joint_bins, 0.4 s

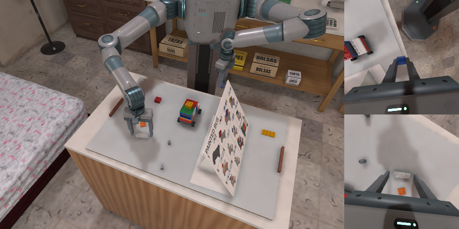R joints 82 44 -91 77 -94 83 39, 697 -361 899, 0 0 -100, -9 -100 0, 86. L joints 107 22 -108 130 -86 71 -19, 420 52 990, 0 0 -100, -83 56 0, 30. Torso joints 735. Base. Camera 1431 -167 1876, -66 -4 -75, -3 100 -2

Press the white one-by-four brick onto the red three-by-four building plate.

127 127 128 127 127 127 128 171 128 128 128 128 128 128 128 41 128 128 128 128
